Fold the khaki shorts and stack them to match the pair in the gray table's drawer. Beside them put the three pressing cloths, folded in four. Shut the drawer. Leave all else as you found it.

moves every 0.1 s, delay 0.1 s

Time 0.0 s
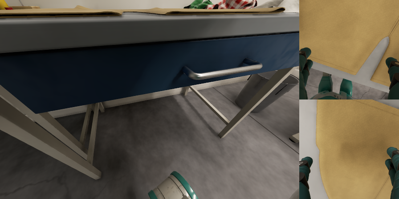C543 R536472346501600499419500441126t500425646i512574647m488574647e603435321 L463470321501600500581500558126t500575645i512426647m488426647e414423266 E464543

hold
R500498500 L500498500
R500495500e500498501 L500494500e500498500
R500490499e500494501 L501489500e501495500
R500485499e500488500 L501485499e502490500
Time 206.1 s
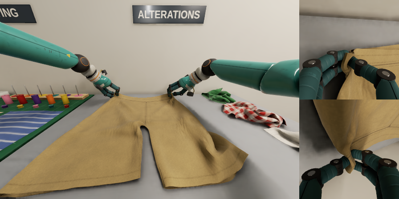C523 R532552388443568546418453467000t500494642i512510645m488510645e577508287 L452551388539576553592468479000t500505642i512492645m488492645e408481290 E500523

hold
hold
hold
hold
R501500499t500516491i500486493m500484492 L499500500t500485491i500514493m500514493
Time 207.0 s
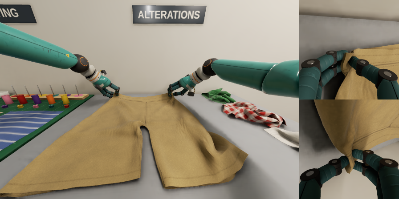C523 R533551388443568546418454467014t500485644i512516646m488516646e578509287 L452551388538576553592468479013t500514644i512485646m488485646e407481290 E500523

R502499498t500489502i500508501m500508501 L499500498t500511501i500491501m500491501
R503499498t500497500 L498499498t500503500i500497500m500497500
R504498499t500496500i500505500m500504500 L496499499t500503500i500497500m500497500
R508497499t500494500i500507500m500507500 L492498499t500506500i500493500m500494500
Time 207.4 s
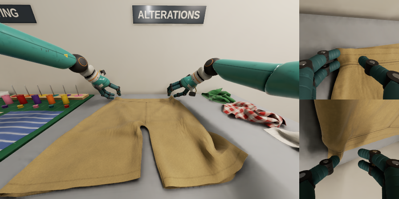C523 R534551387443568546418454468032t500474645i512524647m488524647e579509286 L451551387538576553592468479032t500525646i512476647m488476647e406481289 E500523

R512496499i500506500m500506500 L488497499
R516496499t500497500 L486496498
R517495498 L485495497499500500500
R517493495498500499500 L484493496498500501500
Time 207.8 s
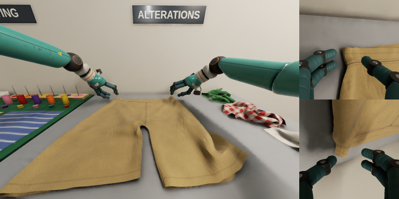C523 R540549386443568546418453468043t500469646i512530647m488530647e583509285 L445549386538576552592468479044t500531646i512470647m488471647e402480288 E500523

R517490492497501498500 L486491493498500501500
R517485484494502496500 L489486485496499502500
R517480475491503494500 L491481477493498504500
R517474468489503492500 L492476473491497505500
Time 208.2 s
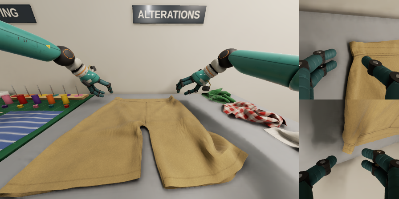C523 R548542379449575542414456474043t500469646i512530647m488530647e592508282 L440543380535580548594470482044t500531646i512470647m488470647e396472284 E500523

R516473465487503491500 L493476470490497506500
R516473465486503491500 L494475469490497506500e489466490
R516472465487504491500 L494475469490497506500e491468490
R516472464487504491500 L494474469490497506500e492473489
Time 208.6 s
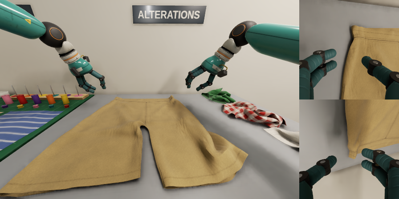C523 R557529362464589527407466488043t500469646i512530647m488530647e602502280 L436531364524590536597478492044t500531646i512470647m488470647e391457280 E500523

R514474467487503492500 L494476471490498505500e494477490
R508482480491502495500 L496485483494499503500e497486494
R503496493 L499497494
L501500501499500500500
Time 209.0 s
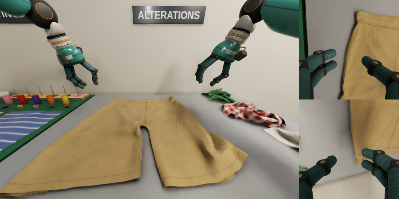C523 R560524354471594519404471494043t500469646i512530647m488530647e605497280 L434526358519593530598481495044t500531646i512470647m488470647e389451277 E500523

L501500501
hold
hold
hold
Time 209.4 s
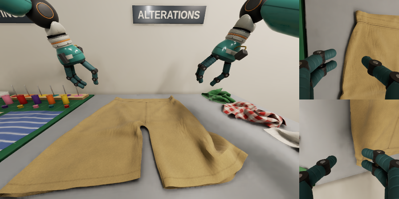C523 R560524354471594519404471494043t500469646i512530647m488530647e605497280 L435526358520594529598481495044t500531646i512470647m488470647e389451277 E500523

R499502489499497498500 L499503485498500501500
R499505477499494496500 L499506469496499502500
R499506472499494495500 L498506462496499503500
R500506472498494495500 L499505462496500503500
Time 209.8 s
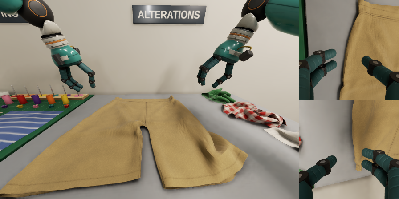C523 R560526346474595516404476488043t500469646i512530647m488530647e608499277 L434528347517595525599484496044t500531646i512470647m488470647e385449273 E500523

R500507472497494495500 L499506463495500503500
R499507473498494495500e513496490 L499507464495500502500
R499506473498494495500e516491490 L499506463495500502500
R499505473498494495500e514492491 L499506463495499503500
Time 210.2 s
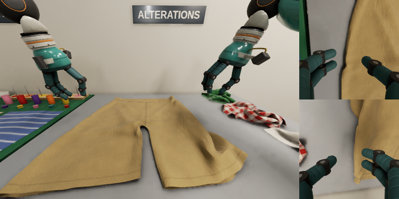C523 R560528334481597511404483480043t500469646i512530647m488530647e614497272 L434531331513597519599487497044t500531646i512470647m488470647e380448266 E500523

R499507472497494495500e514490491 L499507463495499503500
R499506473497494496500e513489492 L499506464495500503500
R499506473498494496500 L499506463495500503500e494497489
R499507473498494495500 L499506463495499503500e494496489
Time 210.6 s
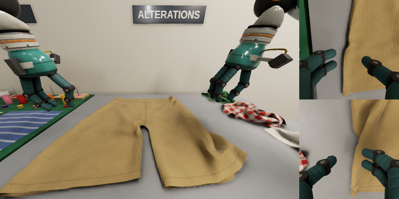C523 R560531321487599506405489472043t500469646i512530647m488530647e619494268 L433534314508599512600492499044t500531646i512470647m488470647e377446261 E500523

R499506473498494495500e507496494 L500505464496499502500e494497489
R499507473497494495500e509489494 L499507464495500503500
R500505473498494495500e508489494 L499506463495500503500
R499506473498494495500 L499507463495500503500
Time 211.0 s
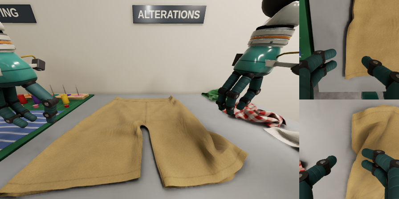C523 R560534310494600503407496463043t500469646i512530647m488530647e623491266 L432536298503600506600497500044t500531646i512470647m488470647e374445256 E500523

R499507472498494495500 L499507463495500503500
R499506475498494496500e504495497 L499505466496499502500
R500504484498496497500e503494499 L499503479497499501500
hold
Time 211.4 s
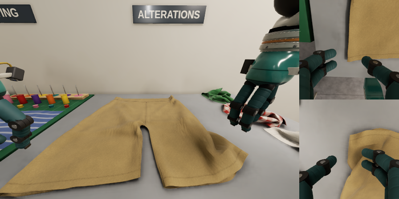C523 R559536299500600500410500456043t500469646i512530647m488530647e624489264 L432538285500600501600500501044t500531646i512470647m488470647e372446253 E500523

hold
R500500501
R500501500500501501500 L501502499
R499509499500503501500 L501508497
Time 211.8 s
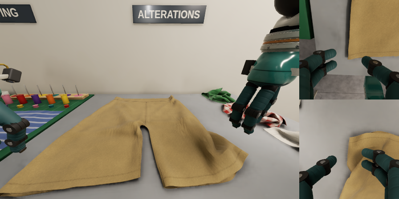C523 R559536299500600500410500456043t500469646i512530647m488530647e624489264 L432539284500600500600500501044t500531646i512470647m488470647e372446253 E500523

R499517498499506502500 L501514496500500499500
R499521498499507502500 L501517496500500498500
R499521498499508502500 L501518495500500498500
R499521498500507502500 L501518495500500498500
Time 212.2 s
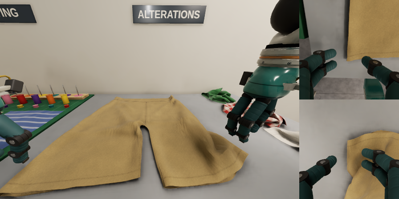C523 R559544298497600499406497466043t500469646i512530647m488530647e625493262 L432546283502600500600498501044t500531646i512470647m488470647e372449255 E500523

R499520498500507502500 L502517495
R499517499 L502515497
R498514500 L502512499
R498513500 L503511500
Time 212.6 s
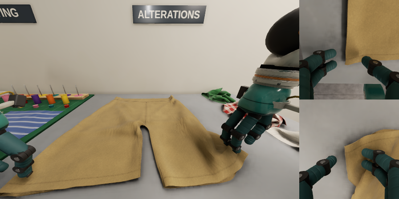C523 R558552298495600499404495472043t500469646i512530647m488530647e624497260 L433552281503600500600497501044t500531646i512470647m488470647e373453258 E500523

R498512500500500500500 L503511500500500499500
R498512500 L503510501e505503508
R497511500 L503509500
R498507500 L502506500
